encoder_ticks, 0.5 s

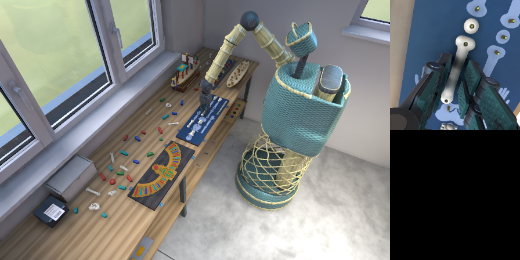R joints 139 -13 33 111 -25 -30 146, 597 126 34, 1 1 -100, -100 3 -1, 22. Torso joints 523. Base. Camera 42 1448 1348, 29 -61 -73, -90 -44 1
3629,1905,2418,3308,1763,1708,3710,22,523,0,0,2048

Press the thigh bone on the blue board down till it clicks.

3645,1914,2425,3311,1771,1691,3703,22,523,0,0,2048
